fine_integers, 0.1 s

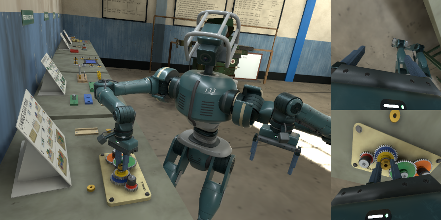R 476 -101 86, 0 0 -100, -5 -100 0, 25. L 272 373 208, -1 0 -100, 0 -100 0, 110. Base. Camera 1051 427 607, -80 -50 -34, -56 82 10
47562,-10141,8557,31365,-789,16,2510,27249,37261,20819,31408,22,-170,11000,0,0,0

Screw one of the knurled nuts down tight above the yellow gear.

47552,-10148,8583,30278,-8364,122,1514,27239,37236,20810,31409,21,-166,11000,-7,-8,1
